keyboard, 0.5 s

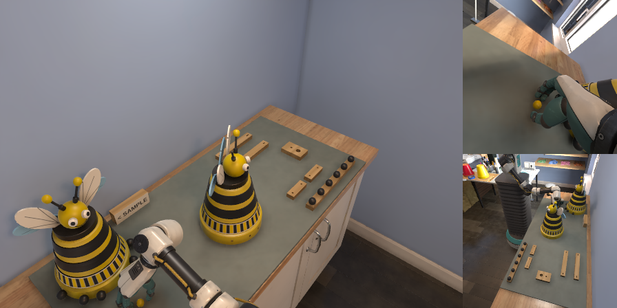R -257 901 469, -2 100 -2, -83 -3 -56, 32, tips 15 23 125, 24 70 125, 6 70 125, -10 40 66, -22 39 60. Base. Camera 928, -1 63 77, 100 1 0

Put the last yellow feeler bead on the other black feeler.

> f1 s1 x11 thumb 0 7 0 index 0 -5 0 middle 0 -4 0
